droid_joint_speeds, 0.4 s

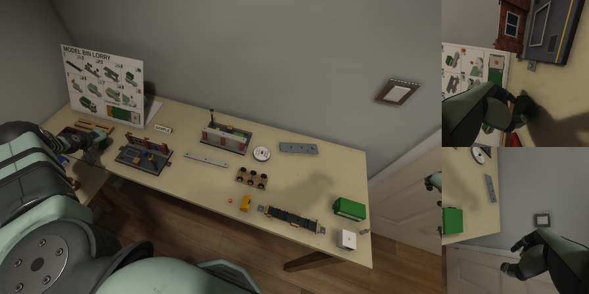R joints 158 22 -27 124 -13 15 -69, 476 -396 1111, 21 -42 -88, 90 43 1, 15, tips 13 20 105, 13 59 105, 5 36 63, -9 34 55. L joints 92 64 -4 54 -30 1 -73, 415 695 876, 8 46 -88, -98 17 0, 10, tips 13 -24 104, 13 -56 105, 6 -37 55, -8 -34 49. Torso joints 846. Base. Head 21 55. Camera 122 28 1569, 54 20 -82, 35 -94 0

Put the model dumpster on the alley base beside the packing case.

[0.00, 0.00, 0.00, -0.01, 0.00, 0.00, 0.00, 0.82, 0.000, 0.000, 0.000, 0.000, 0.000, 0.000, 0.000, 0.000, 0.000, 0.000, 0.000, 0.000, 1.19, -0.14, -0.80, 0.92, 0.28, 0.32, -0.19, 1.00, 0.000, 0.000, 0.000, 0.000, 0.000, 0.000, 0.000, -0.003, -0.003, 0.000, -0.003, -0.004, 0.000, 0.000, 0.000, 0.000, 0.00, 0.00]
